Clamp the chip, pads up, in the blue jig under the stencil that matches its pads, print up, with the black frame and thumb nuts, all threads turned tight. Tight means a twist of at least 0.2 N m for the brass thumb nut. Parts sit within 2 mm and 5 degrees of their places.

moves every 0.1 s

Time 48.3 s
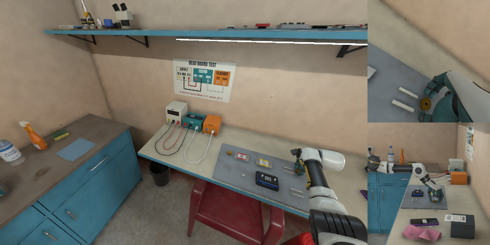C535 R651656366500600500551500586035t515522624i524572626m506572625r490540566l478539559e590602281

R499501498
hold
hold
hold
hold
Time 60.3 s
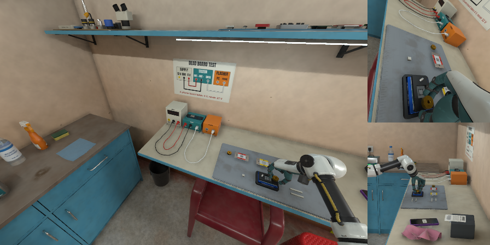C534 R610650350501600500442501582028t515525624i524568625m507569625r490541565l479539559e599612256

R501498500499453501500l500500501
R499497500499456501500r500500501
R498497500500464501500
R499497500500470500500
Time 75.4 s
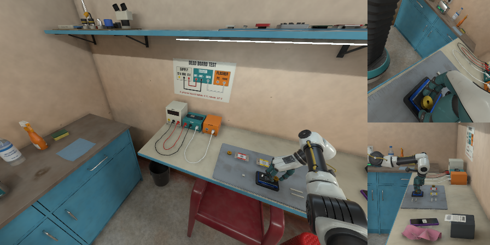C535 R611650351500600500401500512028t515525624i524568626m506568626r490540566l479539560e590596287

R498498499
Rm500495500
R498497498500501500500t500503500i500500499m500501499
R499498498500505500500i500496499m500497499
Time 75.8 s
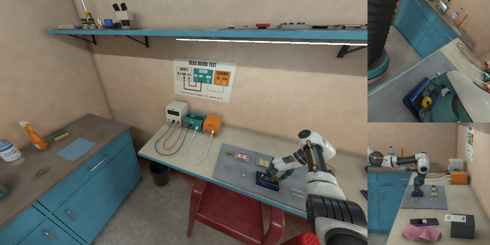C535 R611650351500600500401500513022t515528624i524565625m506566626r490540566l479539560e590596287

R500498499500517500500t500508498i499494498m500495498r500500498l500500498
R499498499500527500500t501512496i499491498m500491497r500500497
R499498497500530500500t501512496l501500497
R499498498500535500500r500500497
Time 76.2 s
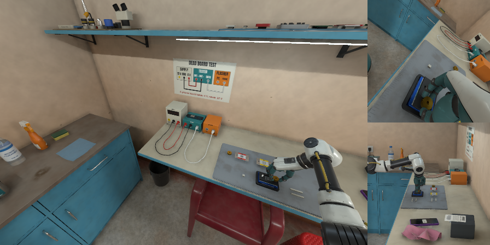C535 R611650351500600499413501549018t515530624i524563625m506565625r491540563l479539557e595605274

R499498499500542500500r500500497l501501497
R499498498501546500500
R499497498501547500500t502512497r499500497l500500498
R499497499501546500500l500500498
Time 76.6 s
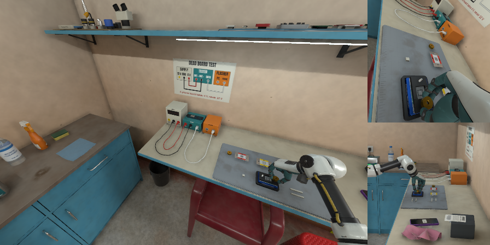C535 R610650350500600499461501592018t515530624i524563625m506565625r490540560l479539555e599612255

R498498499500548500500t503511497r500500497l500500498
R498498499500549499500
R498498499500550499500r500501498l500501498
R499498499500552499500
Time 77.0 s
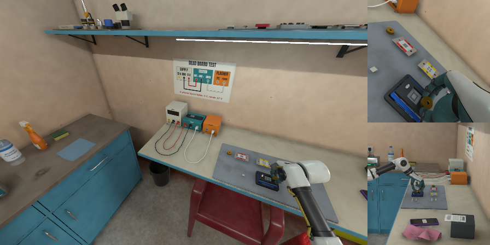C534 R610650351499600500532500595018t516530624i524563625m506565625r490541557l479540552e590622251

R499498499500554499500
R499498500500555499500r500501499l500501499
R498498500499556499500
R498497500499557499500
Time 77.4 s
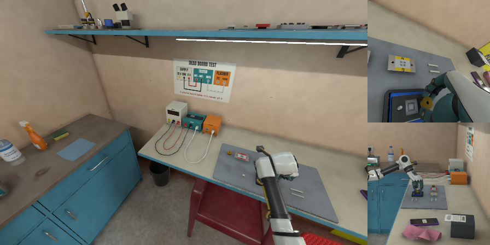C535 R610650351499600501590501543018t516530624i524563625m506564625r490542556l478541551e571628264

R499498500499557499500t501512497r499502499
R499497500499557499500
R498497499499556500500
R498497499499554500500
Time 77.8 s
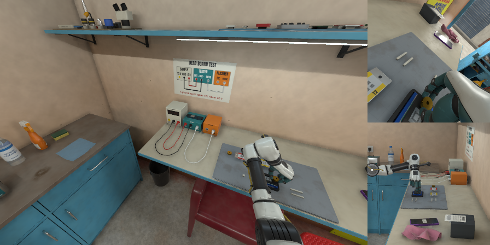C535 R610650351499600501593501462018t516530624i524562625m506564625r490543556l478541551e562619282

R498497499499549500500
R498497499499539500500
R499497499499532500500
R499497500500528500500
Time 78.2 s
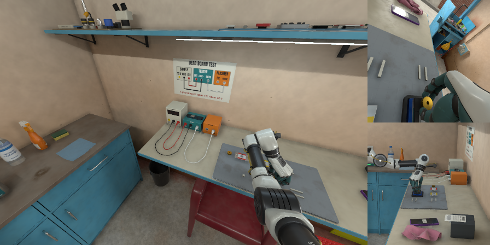C535 R610650351500600500558500419018t516530624i524562625m506564625r490543556l478541551e562603297

R499497499500524500500
R498497499500514500500
hold
hold
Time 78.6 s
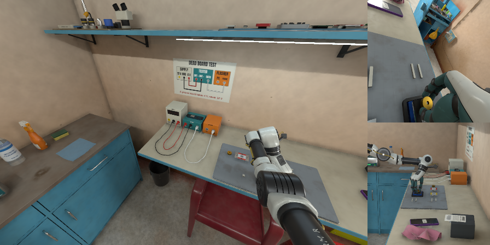C535 R610650351500600500543500410018t516530624i524562625m506564625r490543556l478541551e563592303

R498497498500497500500t501511497i498494498m500494498
R498497498500492500500t500505499i499497499m500497499
R498497499500482500500t500499500i500501500m500501500
R498498498501472500500t500497500i500502500m500503500
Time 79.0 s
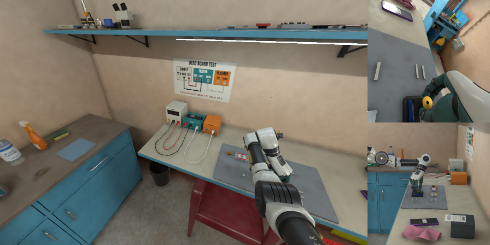C535 R610650351500600500559500419021t516529624i524564626m506565626r490543556l478541551e562598299

R498498498501467500500t499496500i500503500m500504500
R498498498500460500500
R499498499500453500500t500499500
R499499498500448500500
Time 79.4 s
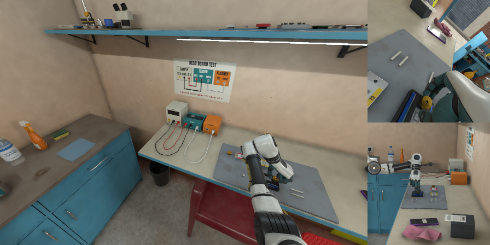C535 R610650351499600500595501469027t516526624i524567626m506569626r490543556l478541551e561616286

R499499498500446499500
R499498498500445499500i500501500r500498504l500500503
R500498498501444500500t499500500r500499504l500499503
R500498498501444501500i500501500r500499503
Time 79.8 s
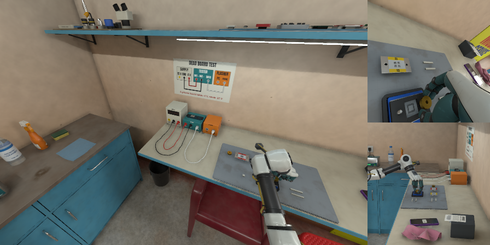C535 R610650351500600500592500539027t516526624i524568626m506569626r490542559l478541553e568627267

R499498498500444500500r501498504l501498503
R499498499500445500500l501498503
R499498499501446501500r500498503l501499503
R500498499501449502500r500500502
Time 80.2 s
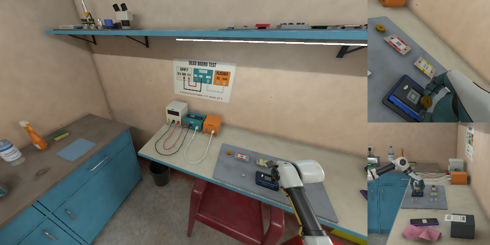C534 R610650350501600500526500597028t515526624i524568626m506569626r490539563l479539557e587624252

R500498499500452501500l500500502
R500498500500453501500r500501501
R500498500500454502500r500501501
R501497500500454502500
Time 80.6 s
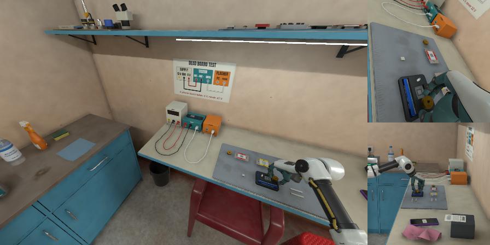C534 R610650350501600500458501591028t515526624i524568626m506569626r490540564l479539558e599614253

R501497500500453501500
R501497500500452500500
R499498500500456501500
R499497500500463501500
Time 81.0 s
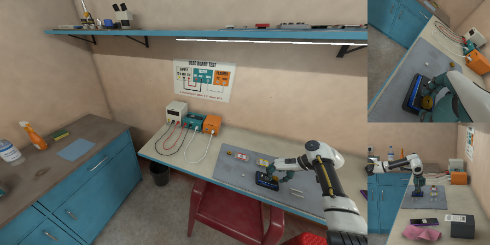C535 R611650350500600500411500546028t515526624i524568626m506569626r491541565l479539559e596606271

R499497500500468500500
R499497499500470499500r500500501l500500501
R498497498500479500500
R497497498500490500500
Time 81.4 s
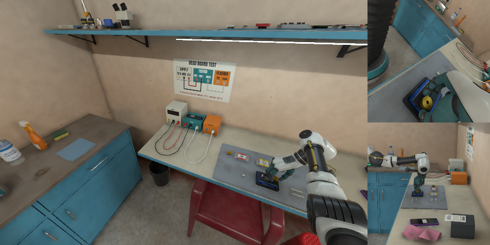C535 R611650350499600500401499512028t515526624i524568626m506569626r491541565l478539559e590596287

hold
R499498498
hold
Rt500501501i500496500m500497500
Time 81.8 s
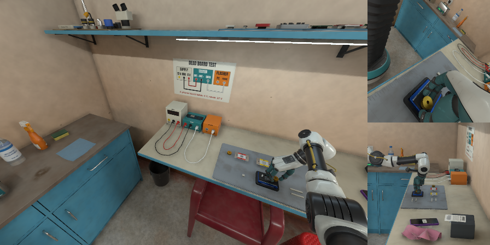C535 R611650351500600500401500511028t515526624i524568626m506569626r491541565l478539559e589595288

Rt500504501i500494500m500494500
R498498499500501499500t500505500
R498498499500502499500t500503499i499498499m500499499
R499498498500502500500t500506498i499497499m500498498r499500499l501501499
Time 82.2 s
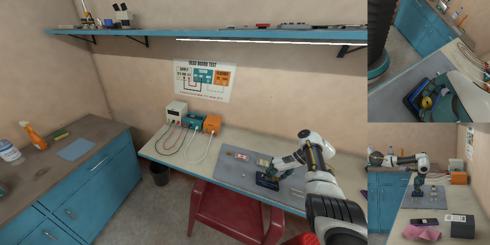C535 R611650351500600500401500513021t515529625i524564626m506565625r491541565l478539559e590596287

R500498498500511500500t500508497i499496498m500497498r499500497l501501497
R500498498500522500500t501511497i499494498m500495498
R499498498500529500500t501511497i499493498m500494498r500500497l501500497
R499497498501533500500t502511497i499492498m499493498r500500497
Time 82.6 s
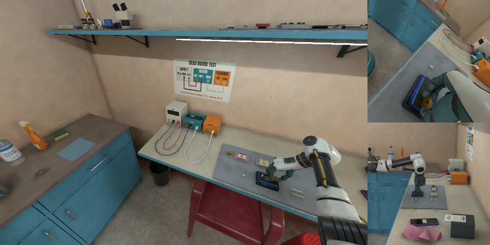C535 R611650351500600499410501544018t514531624i524564625m507565625r490541562l479540556e594603277

R499497498501539499500l500500498
R499498498500544500500r500501497l500500498
R498498499501547500500i498493498l500500498
R498497499501547500500r500501497l500501498
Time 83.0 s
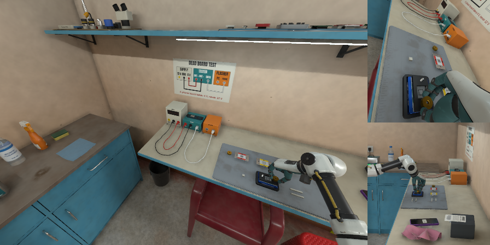C534 R610650351501600499454501589018t514531624i524563625m506565625r490541559l479540554e599612257

R498497499501548500500
R498498499501548500500
R498498499501549499500t503511497r500501498l500501498
R498498500500551499500
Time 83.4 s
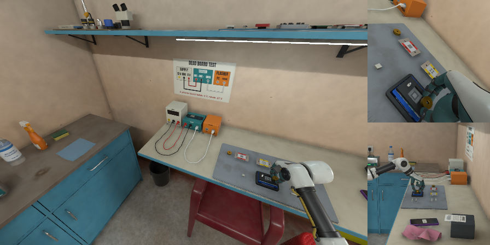C534 R610650351500600500522500597018t515531624i524564625m506565625r490542556l478541551e592621250

R498498500500553499500
R499498500500555499500
R499497500499557499500
R499497500499557500500
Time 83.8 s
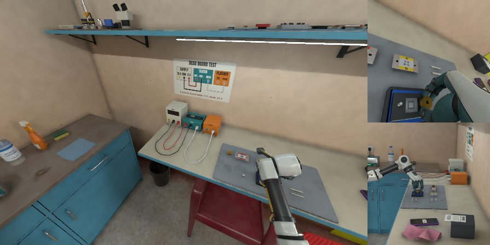C534 R610650351499600500580500560018t515531624i524564625m506564625r490542556l478542551e573628262

R498498500499556499500
R499497500499557499500
R499497500499556499500
R499497500499555499500
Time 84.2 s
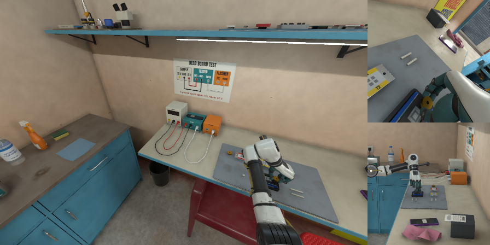C535 R610650351500600500596500472018t515530624i524563625m506564625r490542556l478542551e562620280

R499497500499552499500
R499497499500545500500
R499497499500535500500
R499497499500529500500
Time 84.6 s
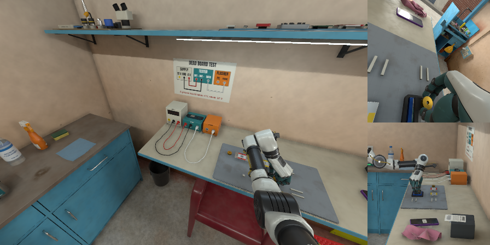C535 R611650351500600500562500422018t515530624i524563625m505564625r490542556l478542551e562605296

R499497499500527500500
R498497499500520500500
R498496499500509500500
hold
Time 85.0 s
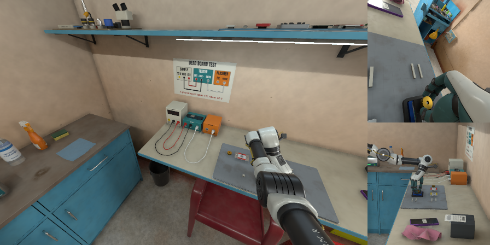C535 R610650351500600500543500410018t515530624i524563625m505564625r490542556l478542551e563592303

hold
R499497498500500500500
Rt501511497m501495498r500501500
R499497499500498500500t501505499i499497499m500498499
R499497498500495500500t500499500i500501500m499500500r500499500
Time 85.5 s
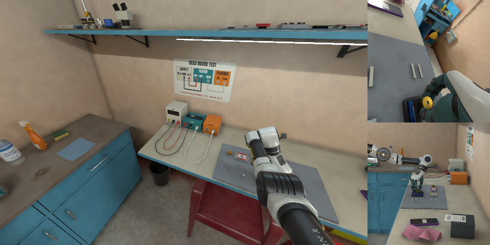C535 R611650351500600500544500410019t514530624i524563625m506564625r490543556l478542551e563592303

R498497498500487500500t500498500i500502500m499502500r500499500
R498498498500477500500t500497500i500503500m500503500
R498498498500470500500
R498499498500464500500
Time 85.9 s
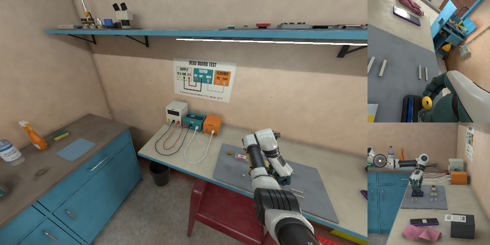C535 R610650351500600500568500427025t515527624i524567625m505567625r490542556l478542551e562605295

R498499499500457500500t500499500i500501500r500499504l500499503
R499499499500452500500i500501500m501501500
R499498498500448500500t500499500r500499507l501498506
R499498498500445500500l501499504
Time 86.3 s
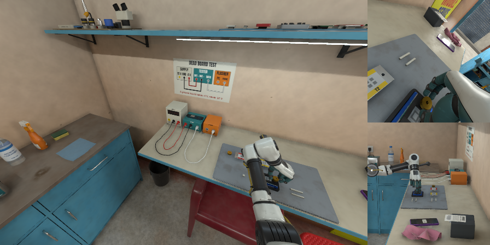C535 R610650351500600499599500488027t514526624i524568625m506568625r490541560l478540554e562621279

R499498498501444500500r500500504
R499498498501443500500t501499500l500500502
R499498498500444500500r500500502
R500498499500444500500l500500502
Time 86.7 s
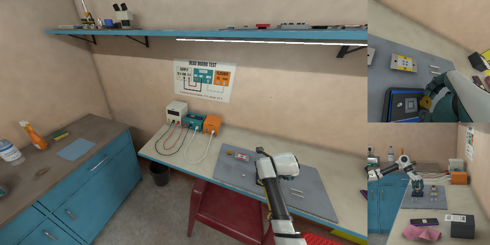C534 R610650351501600499576500565028t515525624i524568625m506568625r490541564l478539558e574628261

R500498499501445501500
R499498499501447501500r500500501
R499498499500449501500
R500498500500450501500
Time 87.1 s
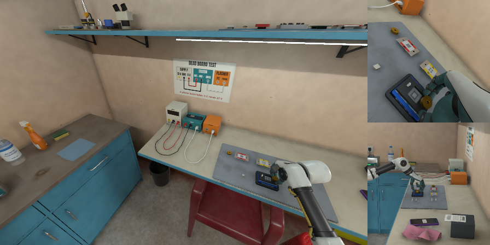C534 R610650351501600500517500599028t515525624i524568625m506568625r490541566l478539559e593620251

R501498500500452501500
R501498500500454502500
R501498500499453502500
R500497501500452501500
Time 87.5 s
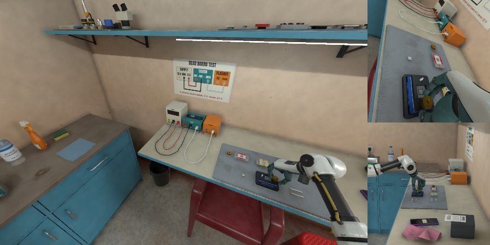C534 R611650351501600499442501581028t515525624i524568625m506569625r490541566l478539559e599611259

R499497501500453501500
R499497500500460501500
R498497499500467500500
R499497499500470500500
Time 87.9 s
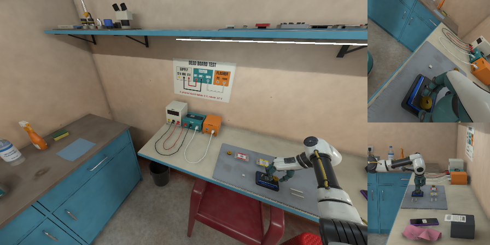C535 R611650351500600500406500535028t515525624i524568625m506569625r490541566l478539559e593603278

R498497498500475500500
R497497498499486500500
hold
hold
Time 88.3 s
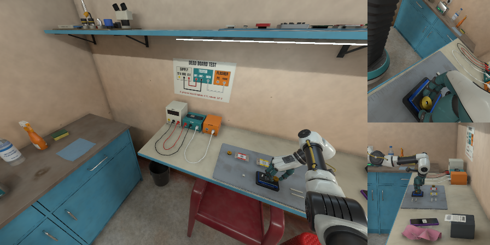C535 R611650351500600500401500511028t515525624i524568625m506569625r490541566l478539559e589595288

R499498498500500499500
hold
hold
R498497498501501500500t500504500i500495500m500495500
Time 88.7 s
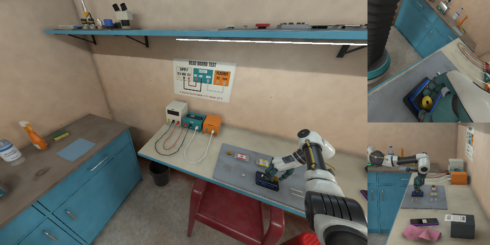C535 R611650351500600500401500511028t515525624i524568625m506569625r490541566l478539559e589595288

hold
R499498498500501500500t500504500i500495500m500495500
R499498498500504500500t500503500i500499500m500499500
R499498498500514500500i500498499m500498499
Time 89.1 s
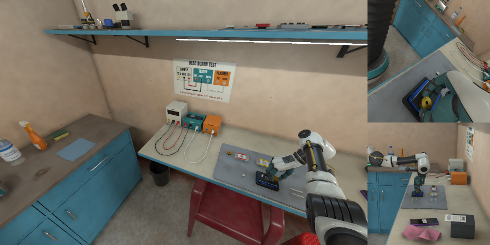C535 R611650351500600500401500514021t515529624i524564626m506565626r490541566l478539559e590596286

R500499498500525500500t500508498i499495498m500496498r500500498l501500498
R499498497500531500500t501512496i499493498m500493497r500500497
R499498498501536500500t502512496l501500497
R499498498501541500500r500500497
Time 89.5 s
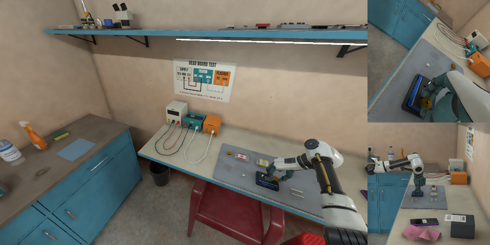C535 R611650351500600500416501555018t514531624i524564625m507564625r490541563l479539557e596607270

R498498498500545500500i498493498r500500497l500500498
R498498498500547500500t502510497l500500498
R498498499501546500500r500500497l500500498
R498498499501548500500
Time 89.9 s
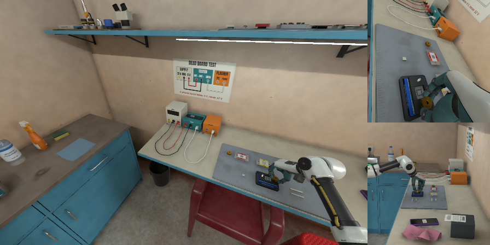C535 R610650350500600499468501595018t514531623i524564625m507564625r491540560l479540554e599614252

R498498499501549500500t503510497i499493498r499500497l500501498
R498498500500550499500
R498498500500552499500
R498498500500554499500r500501499l500501498
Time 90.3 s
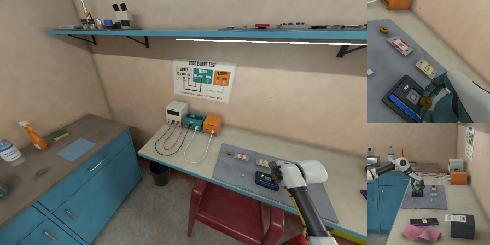C534 R610650351500600500530500595018t515530623i524564625m507564625r490540558l478540553e586624252

R498498500500556499500
R498498500499556499500
R498498500499557500500t502511497m499494498r500501499
R498497501499556500500
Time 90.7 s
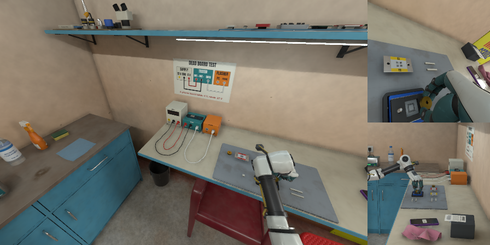C535 R610650351499600501594501534018t516530623i524564625m506564625r490541557l478541551e567627268

R498497501499556499500
R498497501499556499500r500501499
R499497500499554499500
R499497500499549500500
